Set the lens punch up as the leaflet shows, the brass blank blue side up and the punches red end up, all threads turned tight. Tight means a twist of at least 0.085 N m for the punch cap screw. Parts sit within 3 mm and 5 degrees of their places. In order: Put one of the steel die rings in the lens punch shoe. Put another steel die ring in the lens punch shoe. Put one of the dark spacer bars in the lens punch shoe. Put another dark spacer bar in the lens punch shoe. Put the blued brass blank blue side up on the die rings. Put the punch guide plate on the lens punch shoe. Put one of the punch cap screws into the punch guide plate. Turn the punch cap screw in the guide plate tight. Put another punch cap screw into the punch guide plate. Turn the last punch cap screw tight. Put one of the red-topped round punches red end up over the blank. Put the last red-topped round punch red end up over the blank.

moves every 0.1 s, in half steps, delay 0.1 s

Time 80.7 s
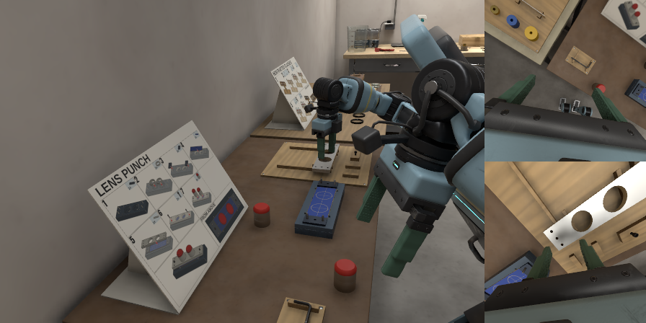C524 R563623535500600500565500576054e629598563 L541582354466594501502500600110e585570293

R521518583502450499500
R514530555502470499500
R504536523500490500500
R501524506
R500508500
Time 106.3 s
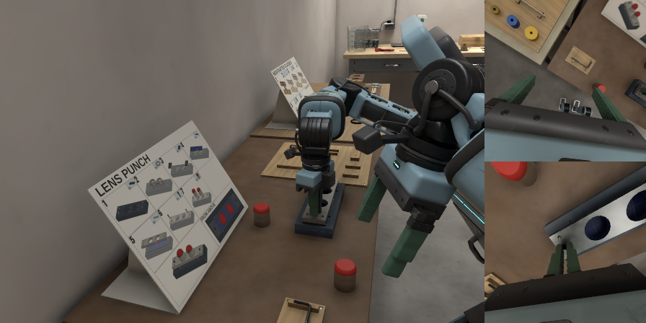C524 R539628450501600499570500572008e569572522 L541582354466594501502500600110e585570294

R498498504501532502500
hold
hold
R500500500500500500500
hold
hold
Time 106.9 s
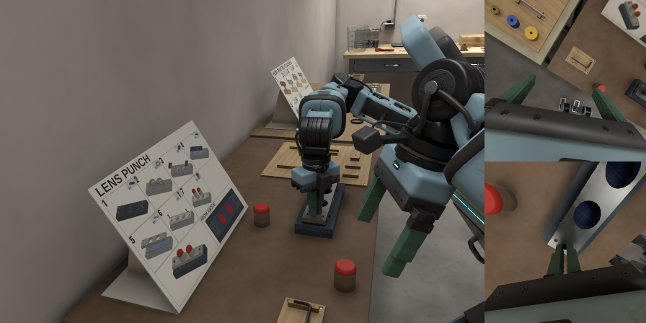C524 R539628450501600498590500543008e570570521 L541582354466594501502500600110e585570294

hold
R501500502500490500510
R499498503500450500507e488532503
R497498502501406502500
R497500502501388502500
R500500500500386500500e494518501
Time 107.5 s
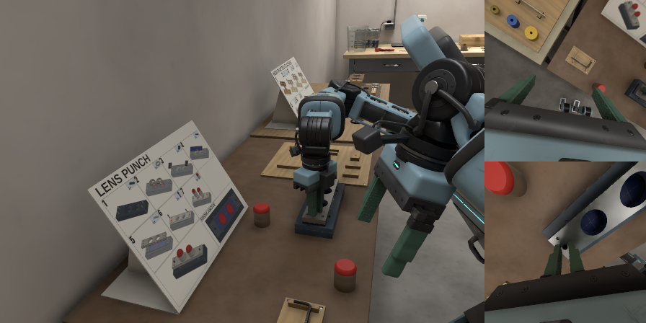C524 R538628451500600499568501573015e569575522 L541582354466594501502500600110e585570294

R502500499500384500500
R500500500500384500500
R500500500500390500500e498506501
R500500500501394502500
R500500500501390502500e497508499
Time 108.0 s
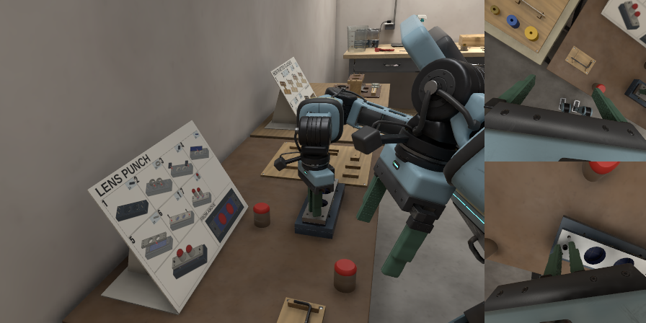C524 R538627451501600498468502595015e567579523 L541582354466594501502500600110e585570294

R500500500500386500500
R500500500500384500500
R500500500500384500500e495516499
R500500500501384502500
R499500498501384502500e495510496
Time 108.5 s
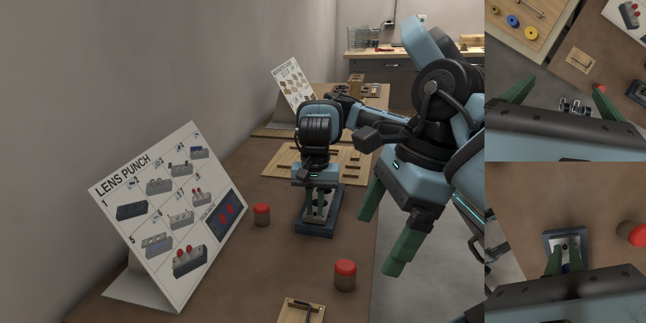C524 R538627451501600499401501517015e566584523 L541582354466594501502500600110e585570294

R502502499500386500500
R500500500500386500500
R500500500500384500500e495512496
R500500500500384500500
R500500500500384500500
